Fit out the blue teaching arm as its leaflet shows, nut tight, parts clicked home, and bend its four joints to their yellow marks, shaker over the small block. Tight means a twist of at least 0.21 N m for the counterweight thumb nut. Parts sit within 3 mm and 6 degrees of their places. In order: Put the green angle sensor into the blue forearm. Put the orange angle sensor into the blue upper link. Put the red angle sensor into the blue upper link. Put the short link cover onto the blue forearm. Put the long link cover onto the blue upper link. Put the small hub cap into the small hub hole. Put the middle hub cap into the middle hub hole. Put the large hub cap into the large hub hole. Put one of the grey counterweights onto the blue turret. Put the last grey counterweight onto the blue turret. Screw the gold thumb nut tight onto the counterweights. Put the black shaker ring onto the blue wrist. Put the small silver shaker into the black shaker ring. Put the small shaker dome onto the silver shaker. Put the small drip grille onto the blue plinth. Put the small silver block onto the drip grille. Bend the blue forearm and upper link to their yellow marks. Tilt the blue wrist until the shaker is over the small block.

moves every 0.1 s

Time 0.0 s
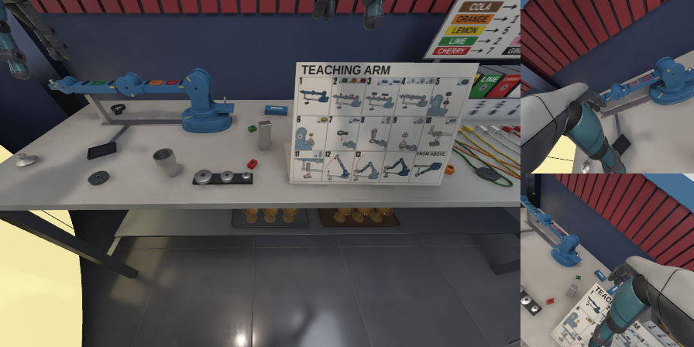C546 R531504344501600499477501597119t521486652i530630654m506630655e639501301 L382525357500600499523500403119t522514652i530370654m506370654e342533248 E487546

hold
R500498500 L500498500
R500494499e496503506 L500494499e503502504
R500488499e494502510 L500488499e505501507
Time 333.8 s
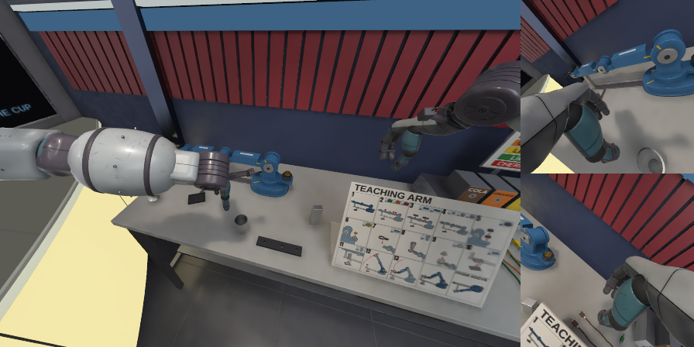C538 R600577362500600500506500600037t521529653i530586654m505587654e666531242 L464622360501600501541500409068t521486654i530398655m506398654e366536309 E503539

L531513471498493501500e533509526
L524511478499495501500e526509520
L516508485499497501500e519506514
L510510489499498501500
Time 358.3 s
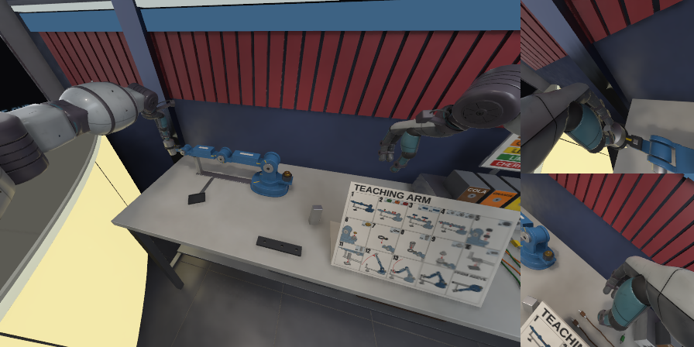C538 R600578362500600500506500600037t521529653i530586654m505587654e666532242 L375603455501600501545500411009t522460653i529428654m505433653e375540316 E503539

hold
hold
hold
R512509499500496500500t500497500i500504500m500503500 L500502500t500493499i500504499m500501500
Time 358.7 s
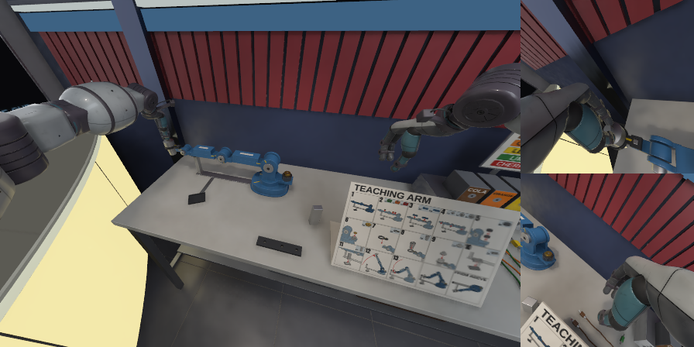C538 R600577362500600500506500600037t521529653i530586654m505587654e666532242 L375603455501600501545500411009t522460653i529428654m505433653e375540317 E503539

R525518496500491500500t500493500i500507500m500507500 Lt500499500i500500501m500500501
R538527492500487500500t500490500i500510500m500510500 L500501499t500501500i500499500m500499500
R543530491500485501500t500489500i500511500m501511500 Lm500498500
R546532491500484501500t500490500i500510500m501510500 Li500499499
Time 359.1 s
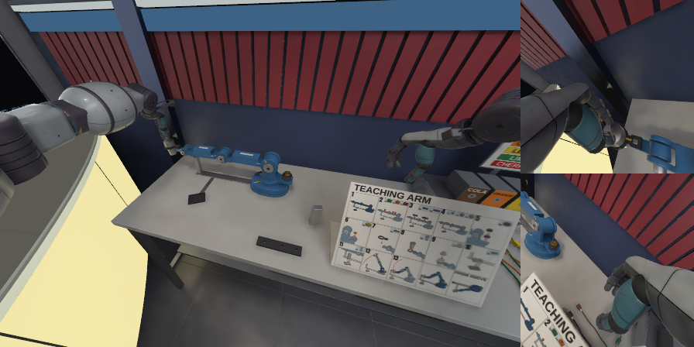C538 R613587359500600500490500599057t521520653i530597655m506597654e668537231 L375603455501600501545500411012t522462653i530427655m505432653e375540316 E503539

R546532491500483500500m500506500 L500500500t500501500m500498500
R547533490500483500500 L500493498t500505500i500495500m500494500
R547533490500483500500 L500486495t500507500i500491500m500486501
R547533490500484501500 L500484489500501500500t500505500i500492500
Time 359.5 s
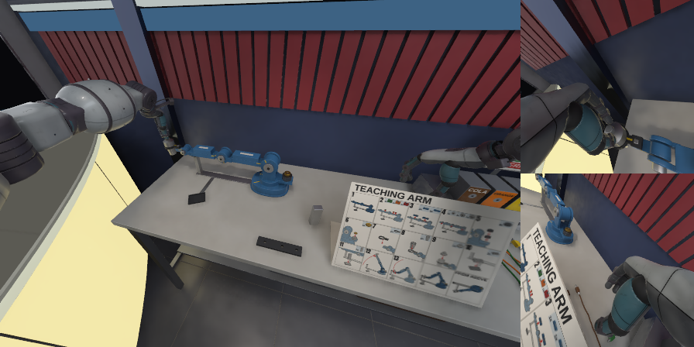C538 R633600355500600500466500594069t521513653i530603654m506603654e670541222 L375601454501600501545500411023t521466653i530421654m505425653e374538315 E503539

R546533490500484500500 L501488484500502500500t500501500i500496500m500493501
R546533490500483500500 L501493477500503500500t500498500
R546532491500483500500 L501496470500503500500e470493474
R546533491500483500500 L500496458499504500500t500499500e463492464
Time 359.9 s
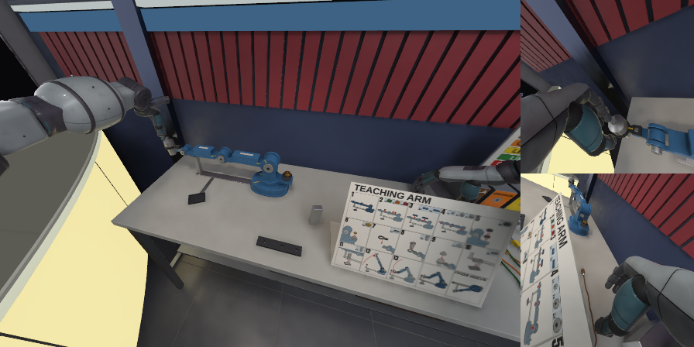C538 R652613351499600500445500583069t521513653i530603654m506603654e670543221 L376597445501600501542501409028t521466653i530417654m505418654e364536307 E503539

R546532491500483499500 L501495448499506500500e459494458
R547532490500483499500 L502495442499507499500e458497452
R546533490499483499500e497501526 L502497440499507499500e461500451
R546532491499484499500 L502497440499506499500e465500450
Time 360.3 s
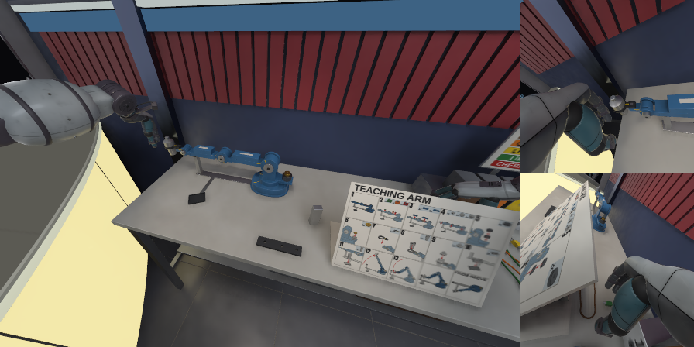C538 R671627347499600500426499568069t521513653i530603654m506603654e669544228 L377595423500600502534501406028t521466653i530417654m505418654e347534288 E503539

R545531493500484499500 L502499441498506499500
R540529492499486499500 L503500441498507499500
R533525493499488499500 L503504440498507500500
R524519495499491499500 L502504440499507500500
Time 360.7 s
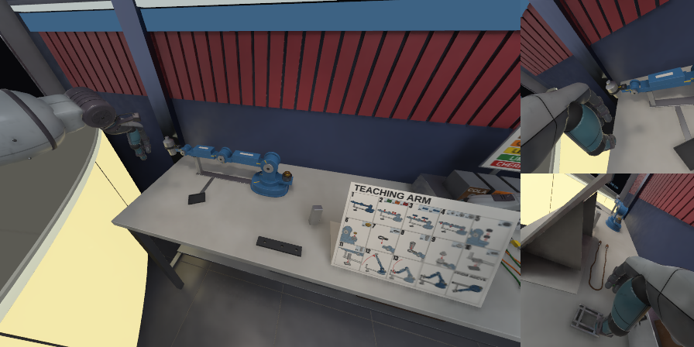C538 R688638344499600500414499551069t521513653i530603654m506603654e666547242 L378596398500600501526501403028t521466653i530417654m505418654e335537267 E503539

R516516497499493499500 L501504440499507499500
R510515498 L501505441498506499500
R506515499499498499500 L502505443498506499500
R503511499 L502505452498505500500
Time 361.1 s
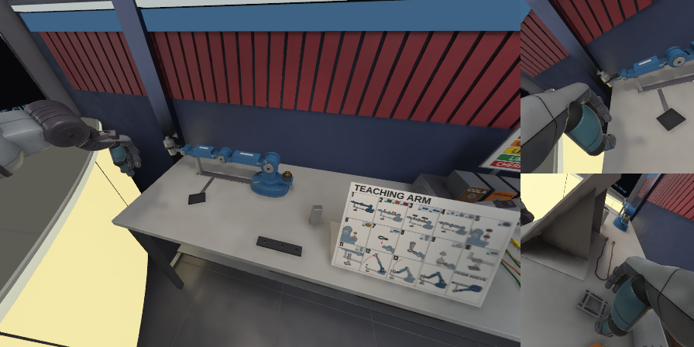C538 R693645343499600499411499546069t521513653i530603654m506603654e665551249 L380597374500600501517501401028t521466653i530417654m505418654e328540246 E503539

L502504462498505500500
R501500500500500499500 L501502479
L500501493499501499500
R500501501
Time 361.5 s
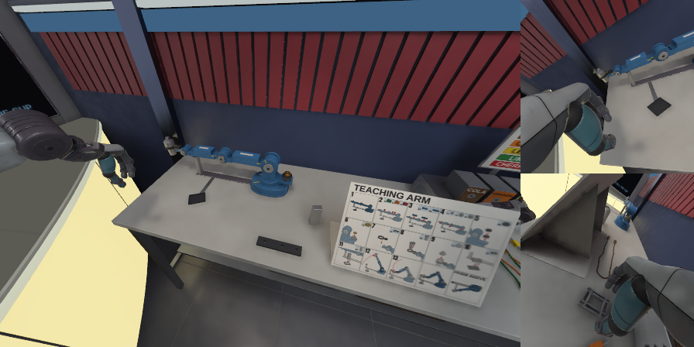C538 R693646343500600499411500545069t521513653i530603654m506603654e664551250 L380598364500600500513500401028t521466653i530417654m505418654e326541237 E503539

hold
hold
hold
R497503494500501500500
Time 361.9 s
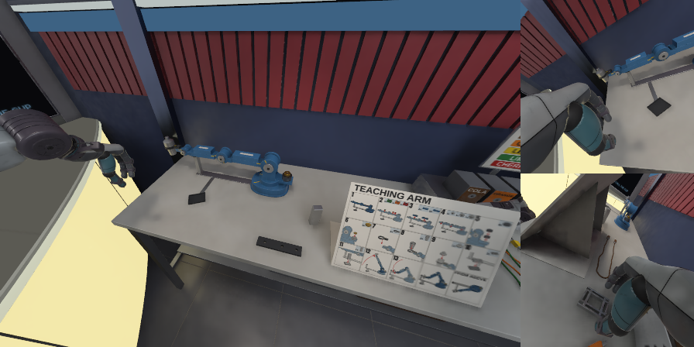C538 R693646343500600499411500545069t521513653i530603654m506603654e664551249 L380598364501600500513499401028t521466653i530417654m505418654e326541237 E503539

R494508490500502500500
R493510489
R495510493500501500500
R497510496
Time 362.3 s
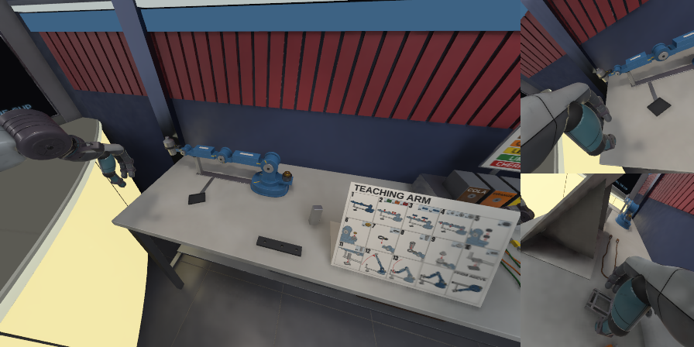C538 R691650340500600499412501547069t521513653i530603654m506603654e666551245 L380598364501600500513500401028t521466653i530417654m505418654e326541237 E503539

R498510498
R499507499
hold
hold
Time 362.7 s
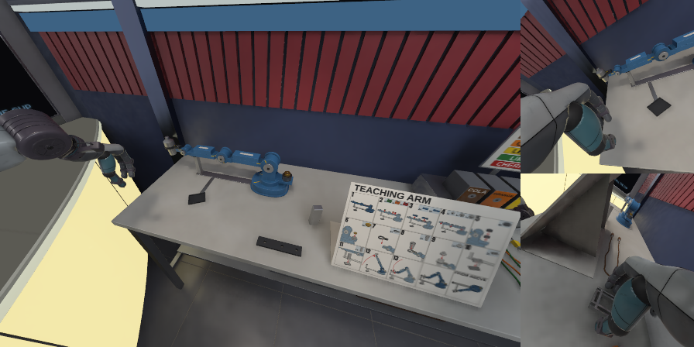C538 R690652339500600499412501547069t521513653i530603654m506603654e666552244 L380598364501600500513499401028t521466653i530417654m505418654e326541237 E503539

Rt500503500i500498500m500498500
Rt500507500i500495500m500495500
Ri500495500
Ri500495500m500495500
Rt500503500i500495500m500495500
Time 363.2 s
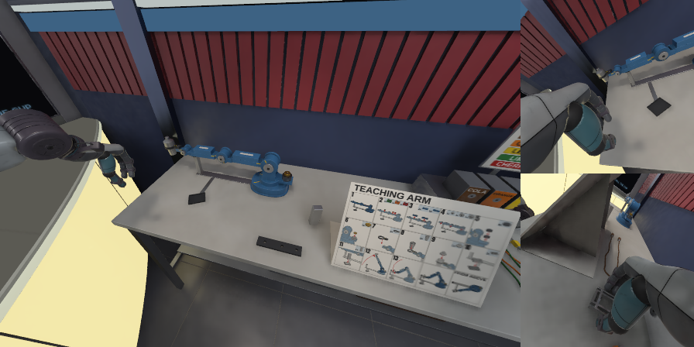C538 R690652339500600499412501547058t521520653i530598655m506598654e666552244 L380598364501600500513499401028t521466653i530417654m505418654e326541237 E503539

Rt500503500i500495500m500495500
Rt500504500i500495500m500495500
Rt500504500i500495500m500495500
Rt500504500i500495500m500495500
